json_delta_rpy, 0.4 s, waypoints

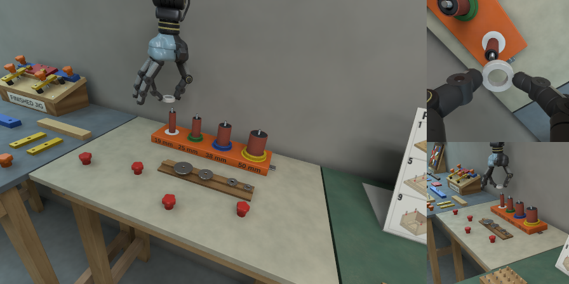R 713 -186 165, 0 0 -100, -57 82 0, 36, tips 0 -31 176, 30 95 177, 0 28 178, -30 94 176. Camera 49 -370 384, 87 2 -49, 9 -99 12

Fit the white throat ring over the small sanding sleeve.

{"arm": {"position": {"x": -6.0, "y": -15.3, "z": -8.2}, "rotation": {"roll": -0.1, "pitch": 0.3, "yaw": 0.0}, "grip": 0.14, "thumb": {"thumb_x": 0.0, "thumb_y": 7.2, "thumb_z": -1.6}, "index": {"index_x": 0.0, "index_y": -0.4, "index_z": 0.2}, "middle": {"middle_x": 0.0, "middle_y": -10.2, "middle_z": -2.5}, "ring": {"ring_x": 0.0, "ring_y": -0.2, "ring_z": 0.1}}}
